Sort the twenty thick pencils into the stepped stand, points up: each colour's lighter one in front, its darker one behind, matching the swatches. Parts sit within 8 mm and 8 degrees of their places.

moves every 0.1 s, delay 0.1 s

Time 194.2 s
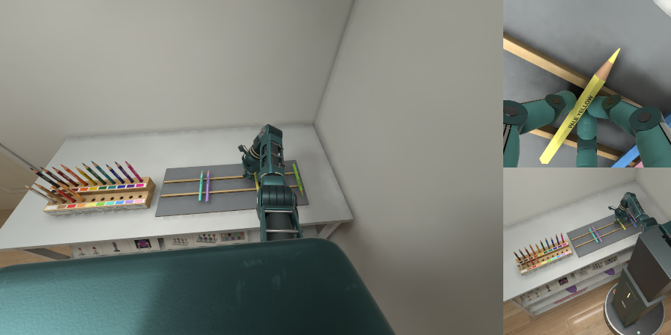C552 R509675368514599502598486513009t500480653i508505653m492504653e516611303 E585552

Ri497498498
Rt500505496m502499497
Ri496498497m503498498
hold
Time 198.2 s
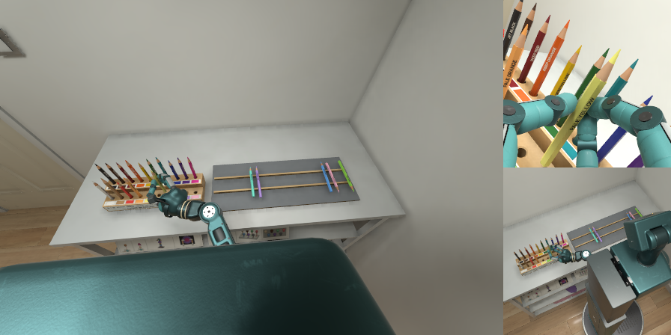C552 R420646345436500577577500564008t500481651i507504652m492504652e505648254 E585552

R502499500500500500500 B467500499
B478500500
B490500500
hold
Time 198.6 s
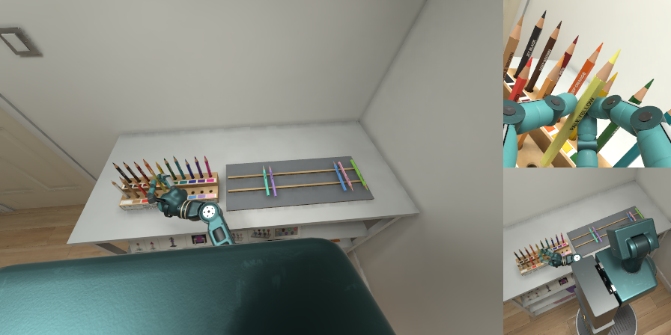C552 R420646345436500577577499564008t500481651i507504652m492504652e502648254 E585552

hold
R500502499 B500500500
R497505497
R497507497
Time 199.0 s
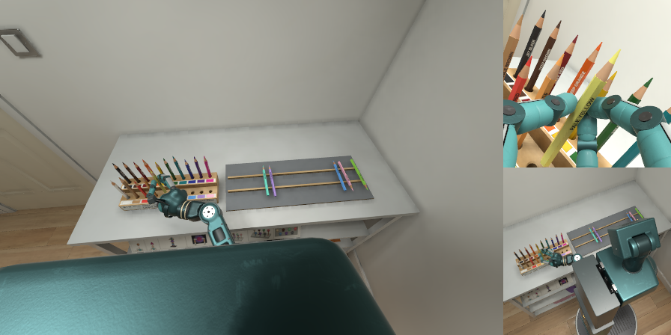C552 R419647345436500577577500564008t500481651i507504652m492504652e501648254 E585552

R499507498
hold
R501501500
hold
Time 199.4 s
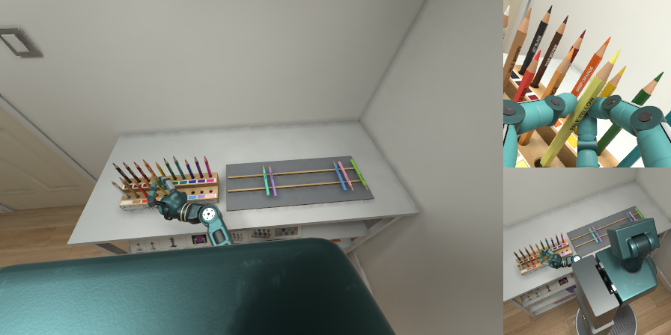C552 R419648344436500577577500564008t500481651i507504652m492504652e501648253 E585552

hold
R498501501500500501500
R496503502501500501500
R496504502
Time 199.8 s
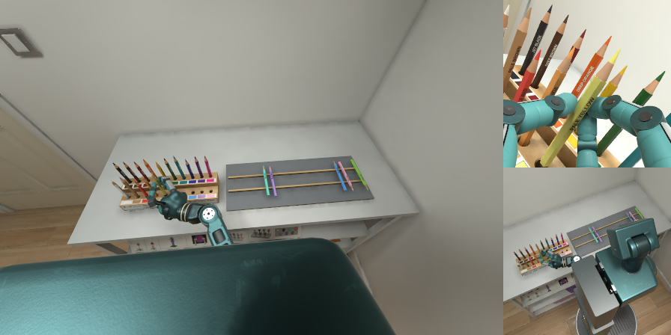C552 R418649345436499577577500564008t500481651i507504652m492504652e501648254 E585552

R498505501
R499506500
R500507500
R500508500
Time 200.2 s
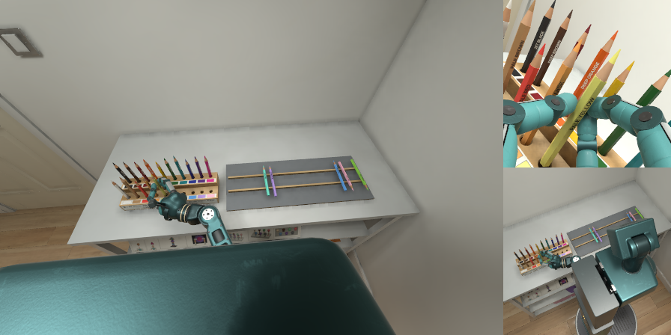C552 R417651345436499577577500564008t500481651i507504652m492504652e500648254 E585552

R500510500
R500512500
R500514500
R500511500
